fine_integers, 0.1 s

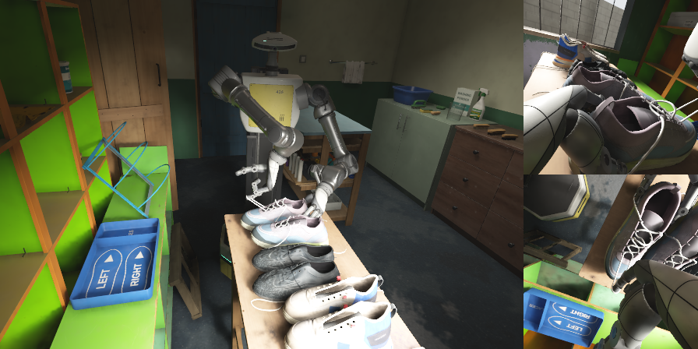R 659 -123 375, -1 -92 -38, 8 38 -92, 59, tips 10 0 134, 16 103 135, 7 47 80, -11 43 71. L 647 77 237, 7 -77 -63, -100 -7 -2, 66, tips 12 -7 134, 28 -89 135, 9 -90 135, -10 -93 131. Base. Camera 1611 -123 869, -90 6 -43, 4 100 5
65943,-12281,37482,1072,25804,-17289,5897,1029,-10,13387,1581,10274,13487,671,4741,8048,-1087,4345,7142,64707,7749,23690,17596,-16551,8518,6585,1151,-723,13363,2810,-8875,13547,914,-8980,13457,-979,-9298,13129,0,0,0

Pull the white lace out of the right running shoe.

66109,-12670,37804,1069,25808,-17297,5683,1017,-3,13387,1576,9866,13544,670,4761,8010,-1087,4290,7106,64589,8355,21731,17711,-16515,8245,5107,1655,-5748,12164,2319,-5869,12919,601,-7067,13147,-1100,-8640,13134,-3,-1,-1
